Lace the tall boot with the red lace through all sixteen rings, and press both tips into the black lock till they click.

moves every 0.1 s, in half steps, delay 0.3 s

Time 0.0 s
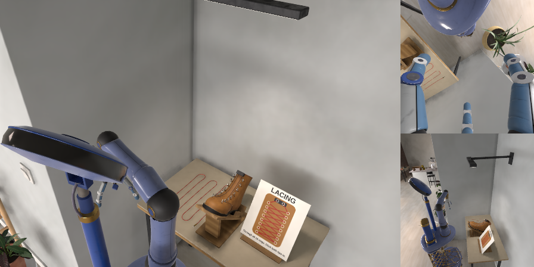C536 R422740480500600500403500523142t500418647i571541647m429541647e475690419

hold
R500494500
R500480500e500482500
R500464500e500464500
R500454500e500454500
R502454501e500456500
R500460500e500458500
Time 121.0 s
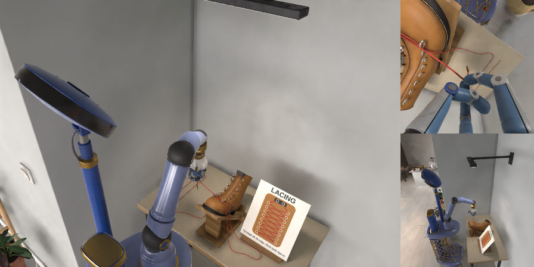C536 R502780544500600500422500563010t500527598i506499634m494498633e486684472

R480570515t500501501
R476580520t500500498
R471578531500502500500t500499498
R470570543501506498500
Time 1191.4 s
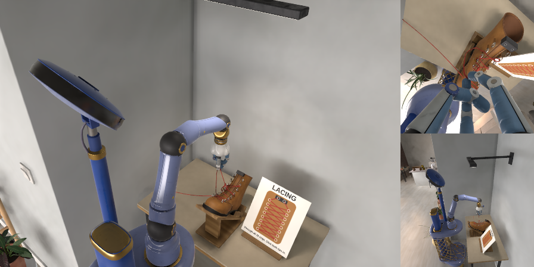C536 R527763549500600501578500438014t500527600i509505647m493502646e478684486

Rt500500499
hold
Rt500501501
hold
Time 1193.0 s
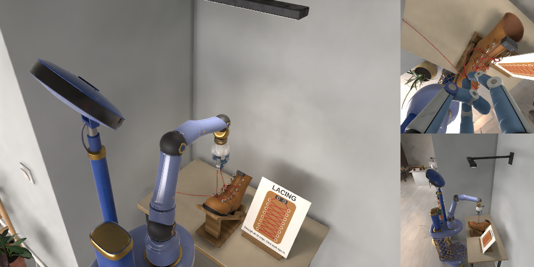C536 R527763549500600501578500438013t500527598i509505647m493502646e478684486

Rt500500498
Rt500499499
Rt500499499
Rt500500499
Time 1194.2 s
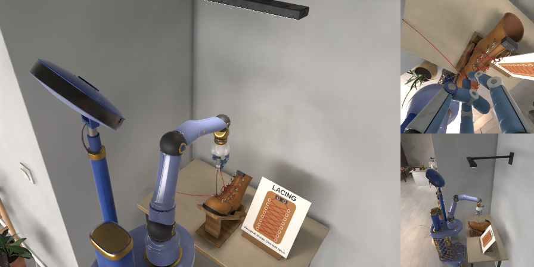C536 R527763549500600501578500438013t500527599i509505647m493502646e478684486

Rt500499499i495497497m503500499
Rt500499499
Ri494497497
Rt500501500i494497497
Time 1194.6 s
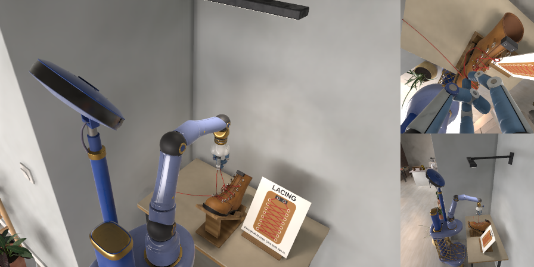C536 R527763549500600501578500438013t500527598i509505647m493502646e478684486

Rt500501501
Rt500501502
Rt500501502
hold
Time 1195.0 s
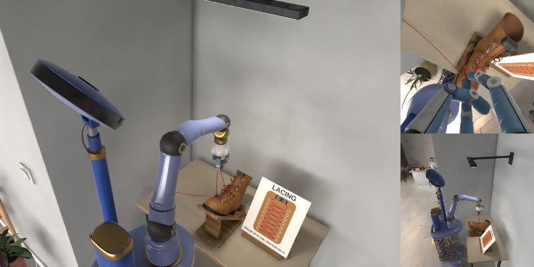C536 R527763549500600501578500438012t500527598i508504647m494501645e478684486

Rt500499499
Rt500499500
Rt500499499
Rt500500499
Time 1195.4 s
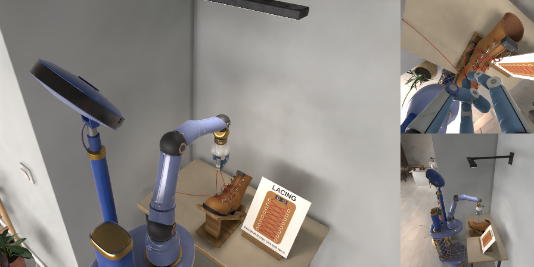C536 R527763549500600501578500438013t500528600i508504647m494501645e478684486

hold
hold
R503482499t500500501
R506462496
R507452494503500499500t500501502
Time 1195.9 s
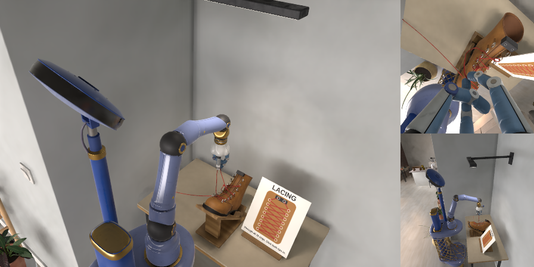C536 R527763549500600501578500438012t500527598i508504647m494501645e478684486

R507452494
R505452494501500498500t500500499
R506450496501500498500t500499499
R506450496503500499500
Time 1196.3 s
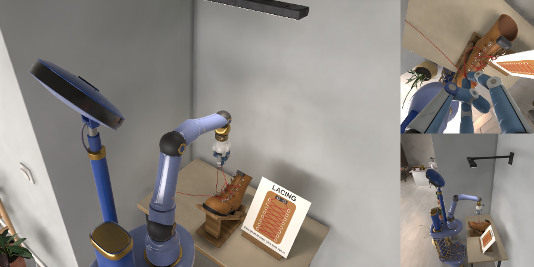C536 R528755548501600502578500438013t500528600i508504647m494501645e478684483

R507450494503500499500t500499499m503501499
R507450494501500498500t500500499
R507452494501500498500
R506456496t500500501
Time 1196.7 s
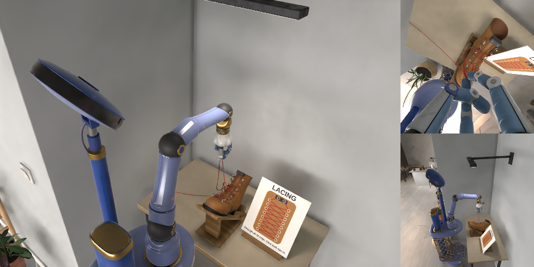C536 R529745547502600503578501438012t500527599i508504647m494501645e478683481

R506462496t500500502
R503478499501500498500t500501502
hold
R500500500500500500500t500500498
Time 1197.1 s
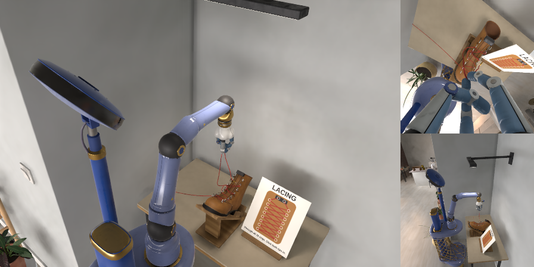C536 R531734546503600504578500438012t500527598i508504647m494501645e478683481

Rt500499499
Rt500499499
Rt500499499
Rt500500499
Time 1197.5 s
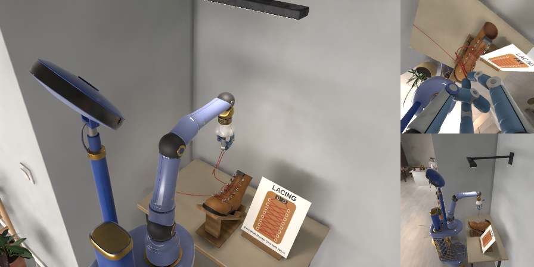C536 R531733546504600504578500438013t500527598i508504647m494501645e478683481

hold
Rt500501501
Rt500501502
hold
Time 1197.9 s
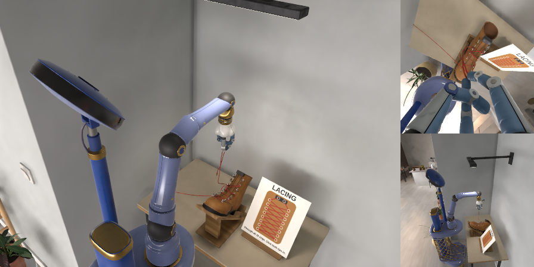C536 R531733546504600504578500438012t500527598i508504647m494501645e478683481

hold
Rt500499499
Rt500499499
hold
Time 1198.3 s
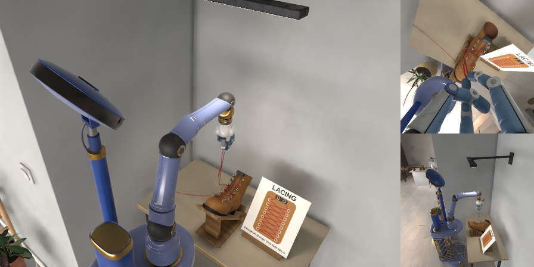C536 R531733546504600504578500438013t500528599i508504647m494501645e478683481

Rt500500499
hold
hold
Rt500500501
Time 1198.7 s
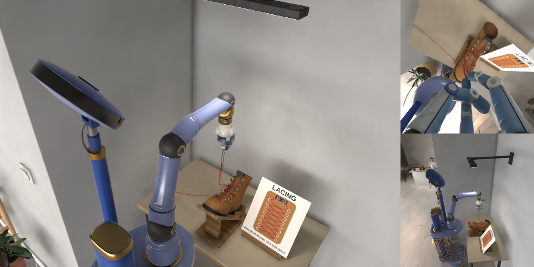C536 R531733546504600504578500438012t500527598i508504647m494501645e478683481

Rt500500502
hold
hold
Rt500500498
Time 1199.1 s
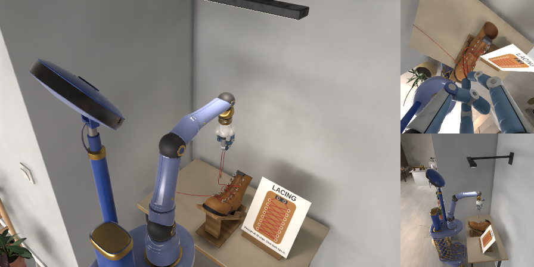C536 R531733546504600504578500438012t500527599i508504647m494501645e478683481

hold
hold
hold
hold
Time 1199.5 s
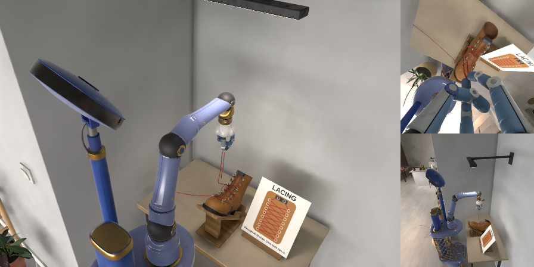C536 R531733546504600504578500438012t500527599i508504647m494501645e478683481

Rt500500501
hold
Rt500500502
hold
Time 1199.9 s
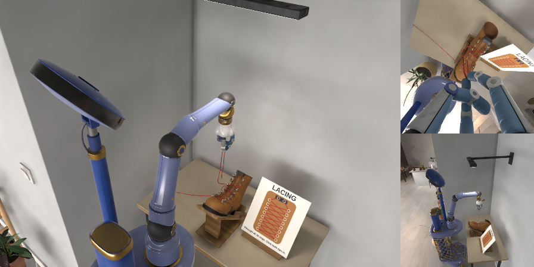C536 R531733546504600504578500438012t500527597i508504647m494501645e478683481

hold
Rt500500498
hold
hold
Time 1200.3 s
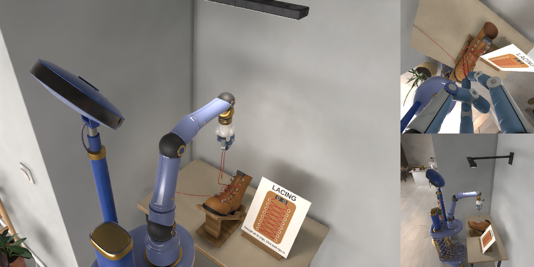C536 R531733546504600504578500438012t500527600i508504647m494501645e478683481

hold
hold
Rt500500501
hold
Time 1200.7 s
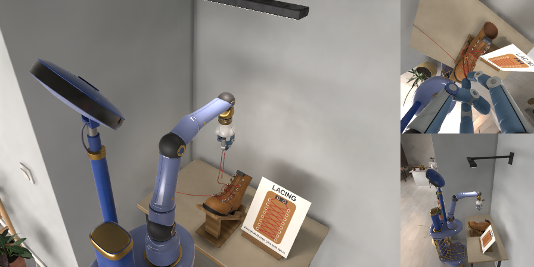C536 R531733546504600504578500438012t500527597i508504647m494501645e478683481

Rt500500502
Rt500500502
R501496498500494500500
R505484498500472496500t500500498
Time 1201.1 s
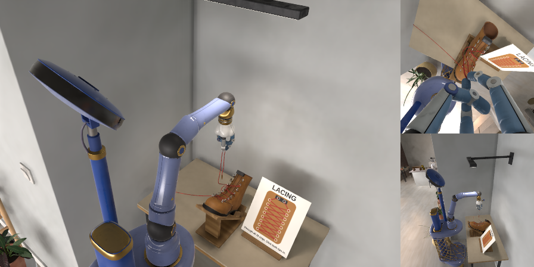C536 R531733546504600504578500438012t500527598i508504647m494501645e478683481

R511472496500450491500t500499499
R513466495499436488500t500499499
R516462494498430486500t500500499
R516460494498428486500t500500499
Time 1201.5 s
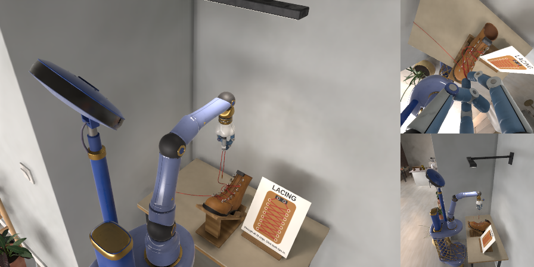C536 R532731545505600505586498449012t500527599i508504647m494501645e478683481

R514462493498426486500
R517462492499428487500t500500501
R516462494499428487500t500501502
R516462494498428486500t500501502
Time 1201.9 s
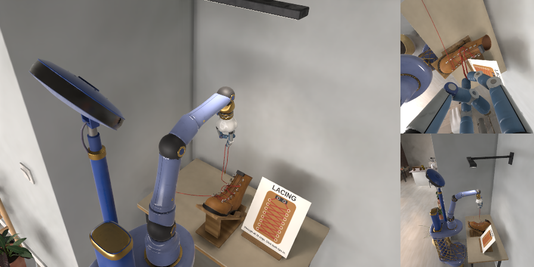C536 R535723544512599508599488498012t500527597i508504647m494501645e478682479

R517462492498428486500
R517462492498428486500t500499499
R516464494496428485500
R515468496492430483500i495498497
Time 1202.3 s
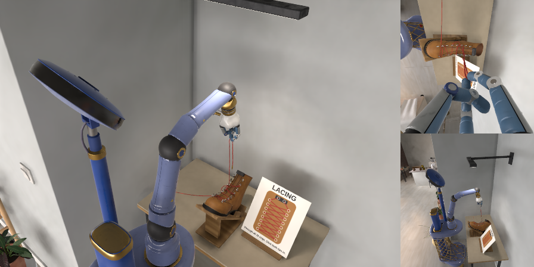C536 R539714543516598515585478549013t500528599i508504647m494501645e479682477

R515470496487430479500t500500499
R513470495487432475500
R512470497487432475500
R513470495487432475500t500500501i494498497
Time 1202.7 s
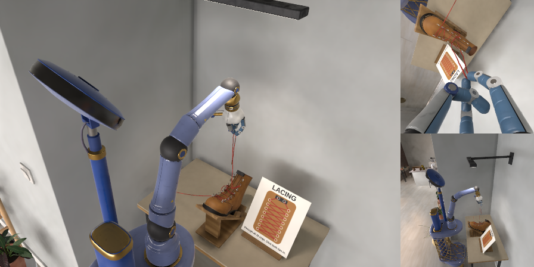C536 R543706542520596520539474588012t500527598i508504647m494501645e480682477

R515472496486432476500t500501502
R513470495486432476500
R513470495487432475500
R516472494487432475500t500499499
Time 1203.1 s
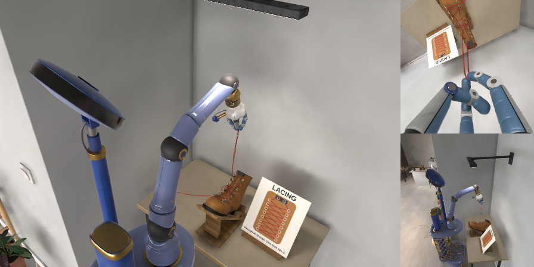C536 R545701541526594522494479598012t500527598i508504647m494501645e480682476

R514472493487434475500
R512474497488440477500
R510478498490450482500t500500499
R508488497493472490500
